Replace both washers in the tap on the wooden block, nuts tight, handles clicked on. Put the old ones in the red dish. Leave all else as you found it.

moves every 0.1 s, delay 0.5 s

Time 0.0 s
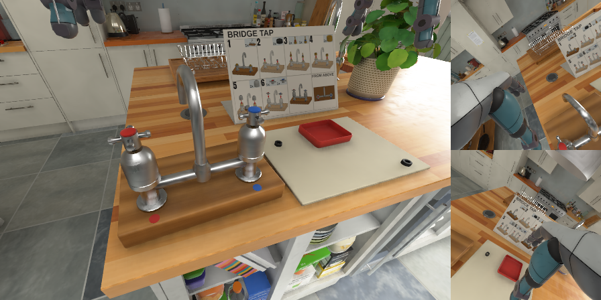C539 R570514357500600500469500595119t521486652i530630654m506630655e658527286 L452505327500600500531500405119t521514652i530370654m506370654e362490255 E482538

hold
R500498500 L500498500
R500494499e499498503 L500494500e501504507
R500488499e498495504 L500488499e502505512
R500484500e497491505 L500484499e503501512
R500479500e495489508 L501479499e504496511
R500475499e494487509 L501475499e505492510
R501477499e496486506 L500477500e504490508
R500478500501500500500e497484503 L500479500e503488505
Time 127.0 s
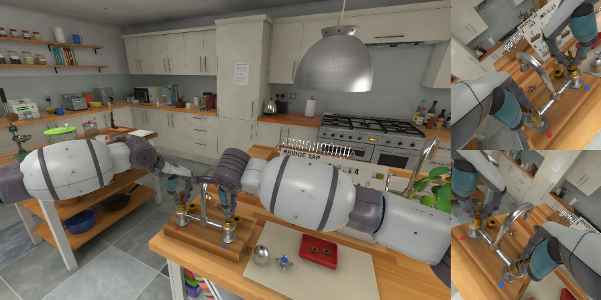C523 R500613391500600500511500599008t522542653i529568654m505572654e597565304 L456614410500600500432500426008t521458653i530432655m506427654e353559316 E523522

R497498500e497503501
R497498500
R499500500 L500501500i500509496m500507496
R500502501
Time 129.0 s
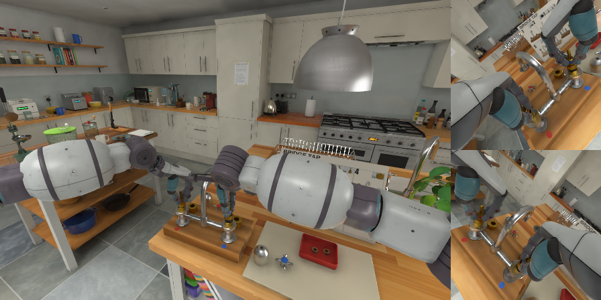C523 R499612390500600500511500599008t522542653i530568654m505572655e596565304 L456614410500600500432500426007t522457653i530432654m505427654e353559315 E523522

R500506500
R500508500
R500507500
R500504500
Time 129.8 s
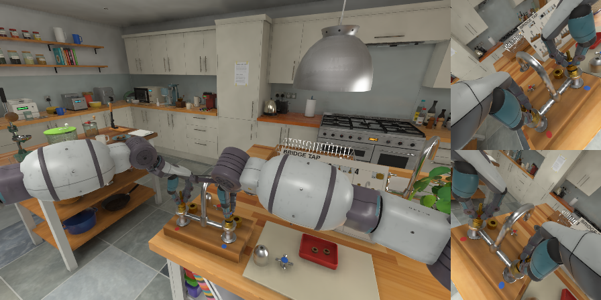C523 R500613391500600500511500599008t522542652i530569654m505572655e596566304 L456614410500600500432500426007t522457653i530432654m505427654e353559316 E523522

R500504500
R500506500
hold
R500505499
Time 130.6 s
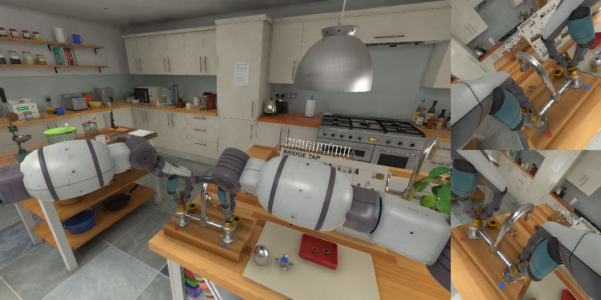C523 R500615391500600499511501599008t522543652i530569654m506573655e596566304 L456614410500600500432500426007t522457652i530432654m505427654e353559316 E523522

R500501500 L500504500
hold
hold
Rt500508498i500496499m500495498 Lt500492498i500504499m501504498
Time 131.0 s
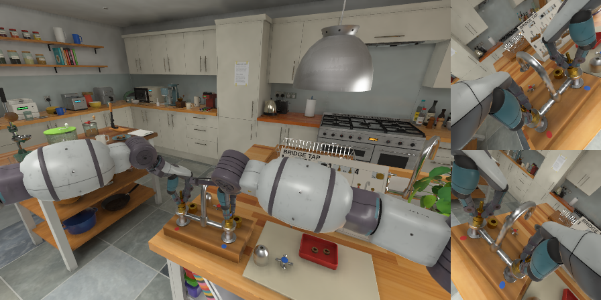C523 R499615391500600500511500599008t522543652i530569654m506573655e596566304 L456614410500600500432500426007t522457652i530432654m505427654e353559315 E523522

R500500500t500501500i500499500m500499500 L500500500t500499500i500501500m500501500
Rt500499500i500501500m500501500 Lt500501500i500499500m500499500
hold
Rt500500499i500502500m500501500 Lt500500499i500499500m500499500
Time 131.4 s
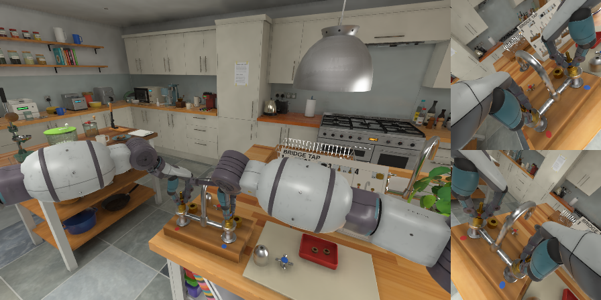C523 R500615391500600500511500599008t522543652i530569654m506573655e596566304 L457615410500600500432500426007t522457653i530432654m505427654e353559316 E523522

R500498500t500502500i500499500m500499500 L500498500t500499500i500501500m500501500
R500487500t500498500i500503500m500503500 L500487500t500502500i500497500m500497500
R500474500t500493500i500509499m501508499 L500474501t500507500i500490499m500493499
R501462502t500488500i500515500m501513499 L501462503t500512500i500485500m501489499
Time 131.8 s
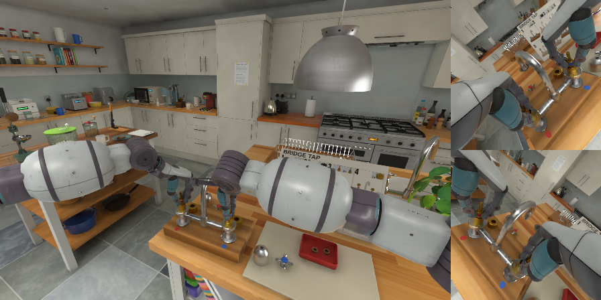C523 R499615391500600500511500599011t522540653i530569654m505574655e596566304 L457615410500600500432500426011t521459653i530431654m505426655e353559316 E523522

R502461504500499500500t500487500i500515500m500512499e500482502 L502460505t500512500i500485500m501489500
R505470509500494500500t500488500i500513500m500510500 L503470509499506501500t500511501i500487501m501490501
R507484513500488500500t500491500i500509500m500507500 L505483514500512501500t500508500i500491500m500492500e512497514
R510494518500484500500t500496501 L507495520500516500500t500504500m500495500
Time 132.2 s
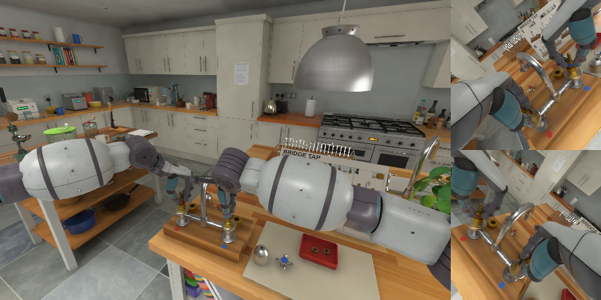C523 R500610391500600500511500599017t522538653i530573654m506577655e596563304 L456610410500600500432500426017t521462653i530427654m505423654e353558315 E523522

R511498520500482501500 L508498523500517500500m500497500
R511501520500482501500t500501500 L508502523499518500500
R510503520500482501500 L508503522500518500500
R509507518501483501500 L506508519500516500500
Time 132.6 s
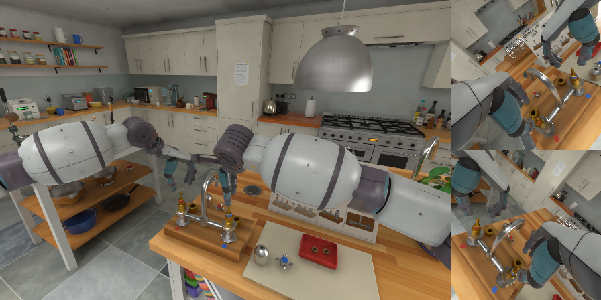C523 R501598394501600500505500600045t522525653i530589654m506590654e596558305 L457598413500600500428500430044t521475653i530411655m506411654e355557319 E523522

R508515514501486501500 L504515515500513500500
R506528509500492500500 L503527511500508500500
R503539506 L502538506e505510503
R500539503 L500539503
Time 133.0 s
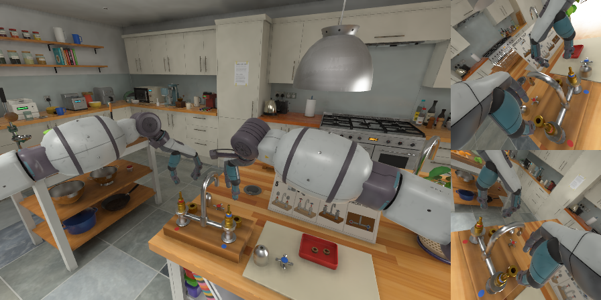C523 R505597401501600500480500598051t522522653i530593654m506593654e599558303 L460597421500600500413500450050t521477653i530407654m506407654e362558326 E523522

R500532501 L499531501
R500516500 L500516500
hold
L501500499
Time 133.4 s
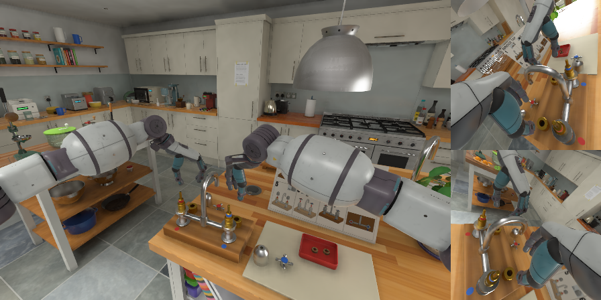C523 R508605407501600500464501593050t522523653i530593654m506593654e599562303 L462605427500600499406500465050t521477653i530407654m506407654e370562332 E523522

R500500499 L500500499
hold
hold
R500513501 L501513500
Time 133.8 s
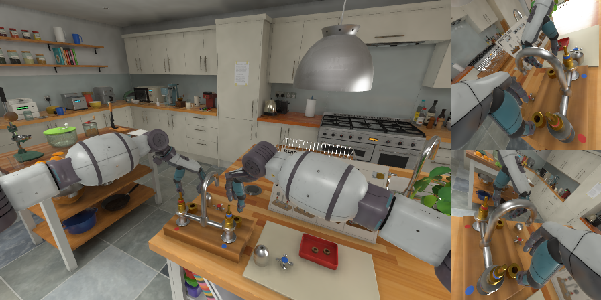C523 R508616407500600500464500593050t522523653i530593654m506593654e599569302 L462616427500600499406500465050t521477653i530407654m506407654e370565332 E523522

R500527500 L501527499
R500542500 L501542499
R500543501t500501500i500499500m500499500 L500543501t500498500i499501500m500502500e501511499
R500537500t500504500i500496500m500496500 L500537500t500494500i499504500m500505500
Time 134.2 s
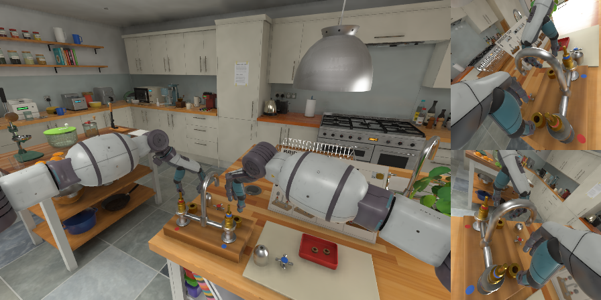C523 R508616407500600500464500593050t522523653i530593654m506593654e599569302 L462616427500600500406500465050t521477653i530407654m506407654e370566332 E523522

R500526499 L499525500i500504500
R500511500t499504500i500496500m500496500 L500511499i500504500m500505500
Rt499503500i500496500m500496500 L500504499t500497500i500504500m500505500
R500501499t500503500i500496500m500496500 Lt500497500i500504500m500505500
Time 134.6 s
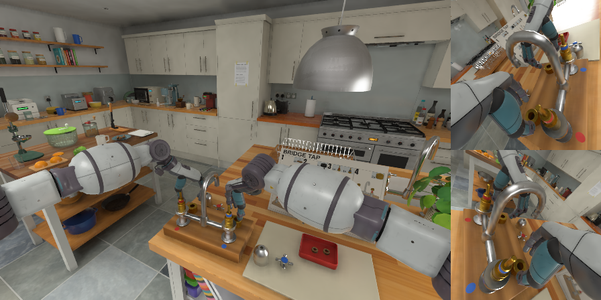C523 R508628407500600500464500593050t522523653i530593654m506593654e599573301 L463628427500600499406500465050t521477653i530407654m506407654e370569331 E523522

Rt500504500i500496500m500496500 Lt500496500i500504500m500505500
Rt500504500i500496500m500496500 Lt500501500i500501500m500499500
Rt500499500i500501500m500501500 Lt501491498i500504499m500503499
Rt501509498i499495499m500498499 Lt501481496i500510498m500506498
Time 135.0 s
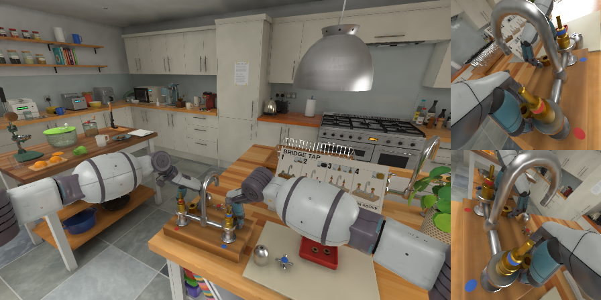C523 R508637407500600500464500593041t521527653i530588654m506588654e598579300 L463637427500600500406500465038t521472653i530413654m506413654e371572331 E523522

Rt502519495i499489497m500495498 Lt502478495i500512497m500508498
Rt502525494i499485496m500492498 Lt501484496i500510498m500506498
Ri500485496m500492498 Lt501483496i499511497m500507498
Rt501523494i500484496m500491498
hold
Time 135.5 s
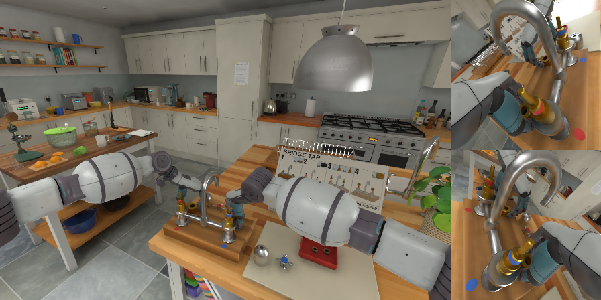C523 R508637407500600500464500593036t521529653i530585655m506585654e598579300 L463637427500600500406500465036t521471653i530415654m506415655e371572331 E523522

R500499500 L500498500
R500494500m501491497 L500490500
R500487500 L500478500
R500479500e501493501 L500463500
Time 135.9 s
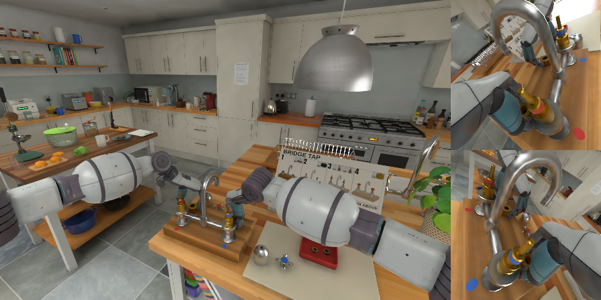C523 R508637407500600500464500593033t522532653i530584654m506585654e598579300 L463637427500600500406500465033t522469653i530415654m505416655e371572331 E523522

R500475500 L500453500
R500471500 L500446500t500482495i500512497
R500467500 L500444500t500479495i500513497m501508498e500481503
R500466499 L500446499t501477494i500515496m501509497e500480503
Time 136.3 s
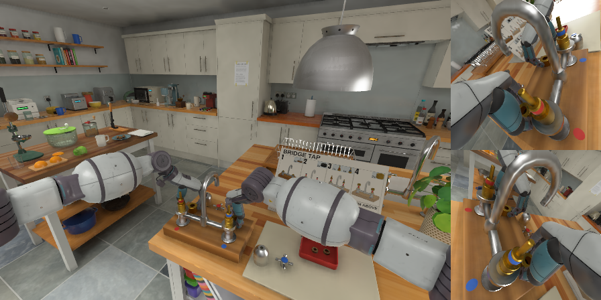C523 R508637406500600500464500593032t522532653i530584654m505585654e598579300 L463635427500600500406500465033t522469653i529416654m505416654e371571331 E523522

R500464500 L499450498t501476493i500516496m501510497
R500464500 L498463494500496500500
R499463500 L496476491500491500500i499515496
R499464499 L495489489500486500500
